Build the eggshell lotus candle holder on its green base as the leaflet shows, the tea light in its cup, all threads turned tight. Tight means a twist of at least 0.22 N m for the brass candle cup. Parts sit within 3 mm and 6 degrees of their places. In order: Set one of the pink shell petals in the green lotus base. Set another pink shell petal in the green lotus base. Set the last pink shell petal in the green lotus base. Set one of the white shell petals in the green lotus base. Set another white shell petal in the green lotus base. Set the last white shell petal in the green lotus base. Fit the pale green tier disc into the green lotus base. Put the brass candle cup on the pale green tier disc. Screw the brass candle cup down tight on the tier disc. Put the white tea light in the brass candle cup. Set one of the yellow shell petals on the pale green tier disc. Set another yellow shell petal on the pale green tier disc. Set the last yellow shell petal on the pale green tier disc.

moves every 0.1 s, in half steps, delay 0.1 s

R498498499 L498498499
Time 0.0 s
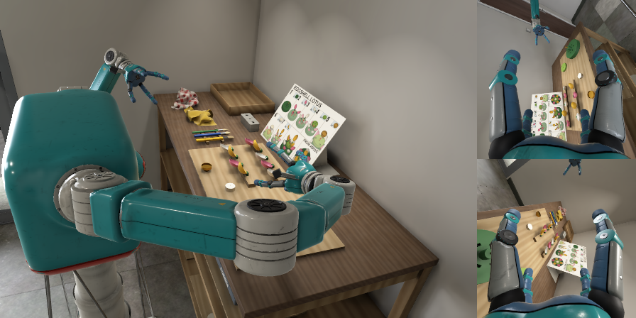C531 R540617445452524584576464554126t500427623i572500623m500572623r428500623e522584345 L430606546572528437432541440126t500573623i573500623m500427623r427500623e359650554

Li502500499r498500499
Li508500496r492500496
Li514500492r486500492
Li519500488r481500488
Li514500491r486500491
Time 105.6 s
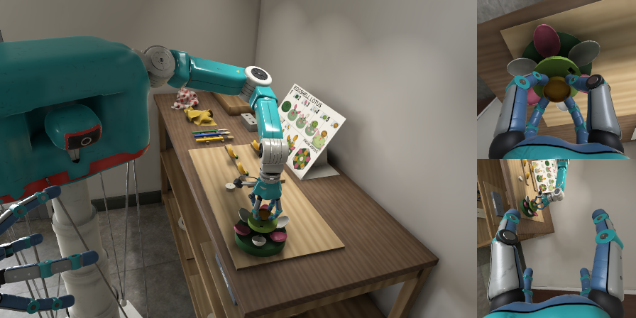C531 R455583330562524575577464448126t500427623i572500623m500572623r428500623e353557310 L535661452499600501424499565038t500526622i526500623m500475623r475500623e521585519

L499496497498536499500
L499496497500534500500
L499496497500522500500
hold
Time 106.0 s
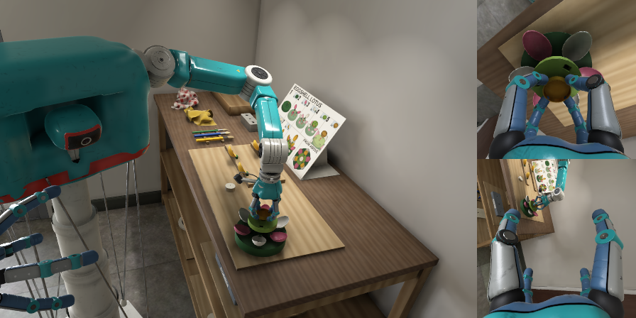C531 R455583330562524575577464448126t500427623i572500623m500572623r428500623e353557310 L535661452499600501443499582038t500526622i526500623m500475622r475500623e521584519

hold
Lt500490497i485500495m500514495r516500494
Lt500497499i495500498m500505498r506500498
Lt500501500i501500500m500499500r499500500
L498496499t500502500i502500500m500498500r498500500
Lt500503500i503500500m500497500r497500500
Lt500503500i503500500m500496500r497500500
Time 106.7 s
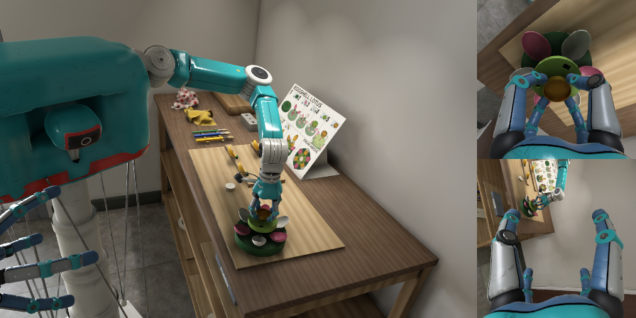C531 R455583330562524575577464448126t500427623i572500623m500572623r428500623e353557310 L535661452499600501445499583042t500529623i528500623m500474623r473500623e521584519

hold
Li503500500m500496500r497500500
Lr497500500
Lt500501500i502500500
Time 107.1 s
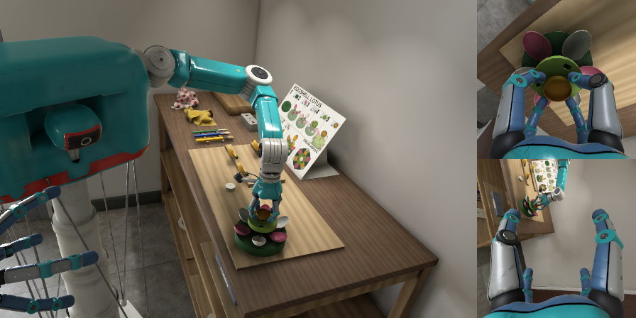C531 R455583330562524575577464448126t500427623i572500623m500572623r428500623e353557310 L535661451499600500444499583050t500532623i531500623m500469623r469500623e521584519

hold
Lm500499500
L499498502500492500500
L499498502500454500500
L500498500500412500500
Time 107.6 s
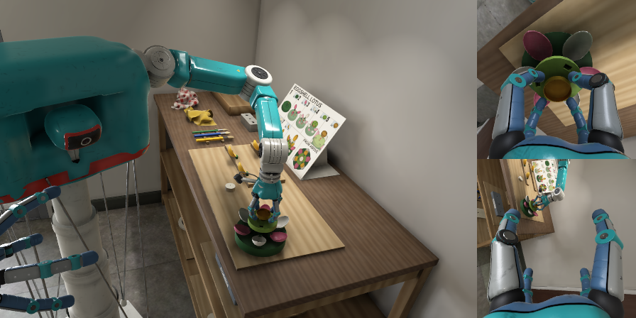C531 R455583330562524575577464448126t500427623i572500623m500572623r428500623e353557310 L535661452499600501438499579052t500532623i532500623m500468623r467500623e521584519

L500496500500394500500
L499496502500390500500
L497498501500390500500
L497498501502390501500
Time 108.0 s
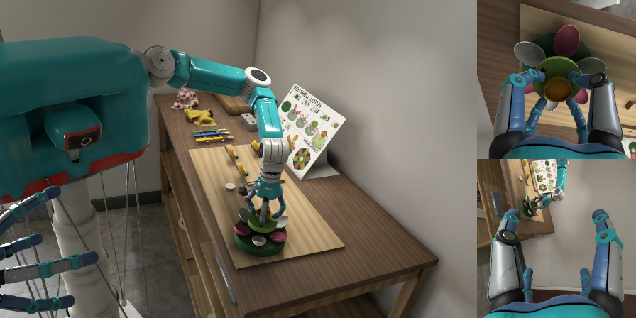C531 R455583330562524575577464448126t500427623i572500623m500572623r428500623e353557310 L535661451499600500401499511052t500532623i532500623m500467623r467500623e521586519

L499496502502390501500e493520502
L499498502501390498500
L499498502501390498500
L497498501500392500500
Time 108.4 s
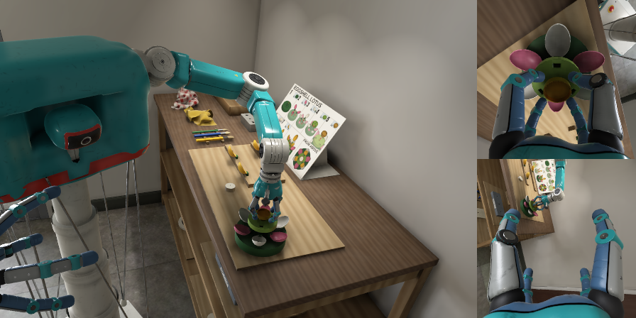C531 R455583330562524575577464448126t500427623i572500623m500572623r428500623e353557310 L535661452499600501426500433052t500532623i532500623m500467623r467500623e519590520

L500498500501392498500
L500498500503390499500
L497496501500390500500
L497498501500390500500
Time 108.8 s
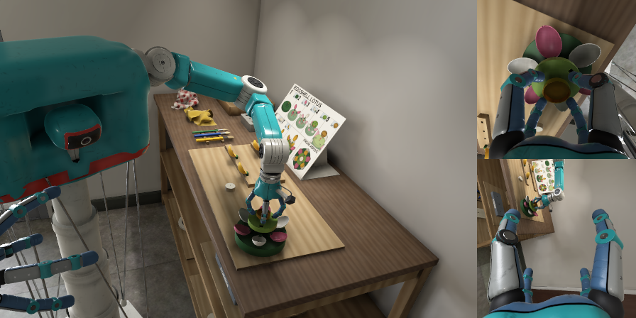C531 R455583330562524575577464448126t500427623i572500623m500572623r428500623e353557310 L535661451499600501500501400052t500532623i532500623m500467623r467500623e518593520

L497498501503390499500
L499496502503390499500
L500498500500390500500
L499498502500390500500
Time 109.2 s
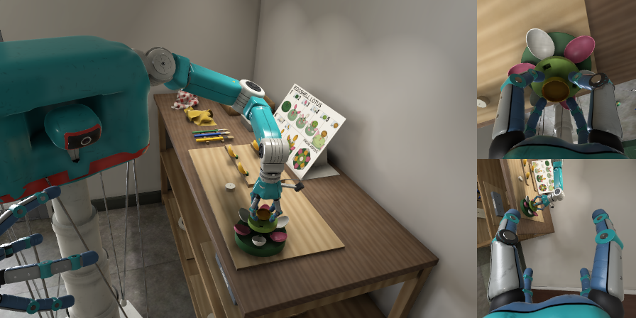C531 R455583330562524575577464448126t500427623i572500623m500572623r428500623e353557310 L535661452499600501574501433052t500532623i532500623m500467623r467500623e517597520

L497498501501390498500
L497498501503390499500
L500498500502390501500
L499498502500390500500e484532497
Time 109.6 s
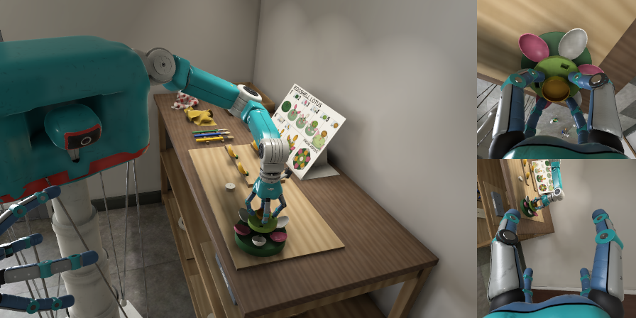C531 R455583330562524575577464448126t500427623i572500623m500572623r428500623e353557310 L535661452499600501599501511052t500532623i532500623m500467623r467500623e515601520

L497496501501392498500
L497498501503392499500
L500498500503392499500
L499498502500398500500
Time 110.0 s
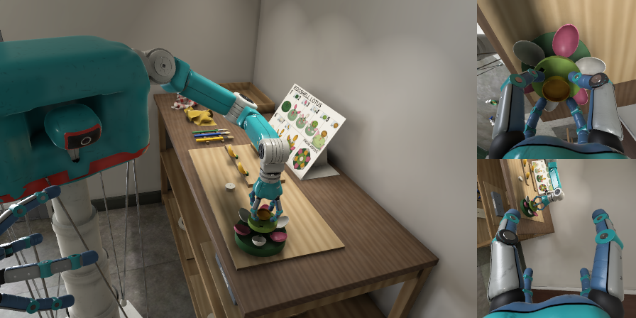C531 R455583330562524575577464448126t500427623i572500623m500572623r428500623e353557310 L535661452499600501559500580052t500532623i532500623m500467623r467500623e512608520

L499498502500436500500
L497498501500478500500
hold
hold
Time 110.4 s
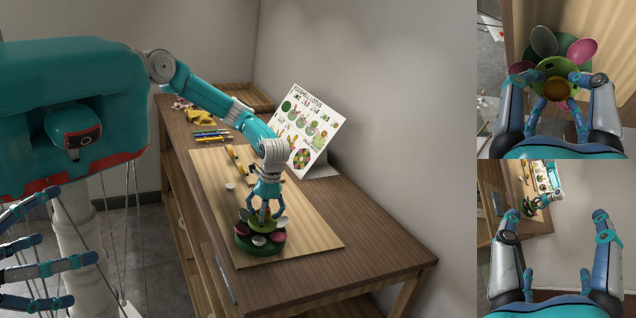C531 R455583330562524575577464448126t500427623i572500623m500572623r428500623e353557310 L535661451499600500524500597052t500532623i532500623m500467623r467500623e509611519

Lt500496500i496500500m500504500r505500500
Lt500495500i495500500r506500500
L497496501i495500500m500504500
Lt500495500i495500500m500504500r506500500
Lt500498500i495500500m500504500r506500500
